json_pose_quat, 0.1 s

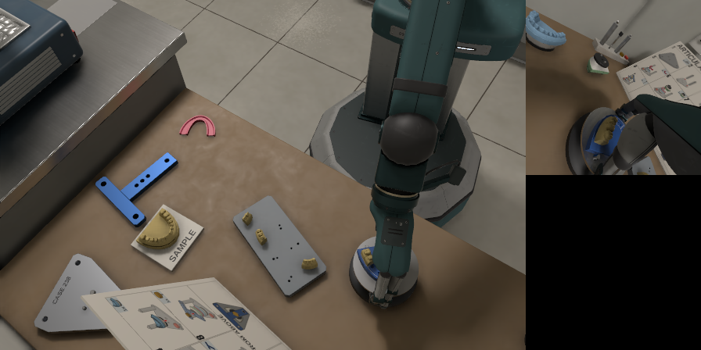R 687 79 39, 1 -8 -100, 97 22 -1, 93, tips 10 -15 122, 20 99 126, 4 88 126. Camera 987 71 797, -45 -27 -85, -39 92 -9
{"arm": {"position": [0.687, 0.079, 0.039], "rotation": [0.029, 0.623, 0.781, -0.031], "gripper": 0.093, "thumb": [0.010, -0.015, 0.122], "index": [0.020, 0.099, 0.126], "middle": [0.004, 0.088, 0.126]}}

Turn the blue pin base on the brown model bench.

{"arm": {"position": [0.690, 0.079, 0.037], "rotation": [0.033, 0.623, 0.781, -0.029], "gripper": 0.090, "thumb": [0.010, -0.016, 0.121], "index": [0.020, 0.100, 0.126], "middle": [0.004, 0.089, 0.126]}}
